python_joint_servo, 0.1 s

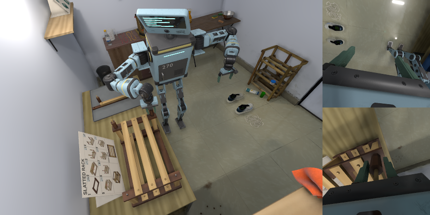R joints 104 55 -79 102 91 -99 -127, 478 -305 263, 0 1 -100, 10 99 1, 38. L joints 116 101 -116 135 -103 80 -145, 261 435 135, 0 0 -100, 0 -100 0, 110. Torso joints 482. Base. Camera 1133 -357 1084, -63 12 -77, 30 95 -9
right.servo_j([1.812, 0.958, -1.384, 1.777, 1.588, -1.722, -2.219])
right.gripper.move(0.038)
left.servo_j([2.026, 1.768, -2.029, 2.348, -1.792, 1.394, -2.536])
left.gripper.move(0.110)
torso.move(0.482)
base.move(0.000, 0.000, 0.000)

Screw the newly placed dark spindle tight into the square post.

right.servo_j([1.796, 0.955, -1.366, 1.773, 1.582, -1.731, -2.640])
right.gripper.move(0.024)
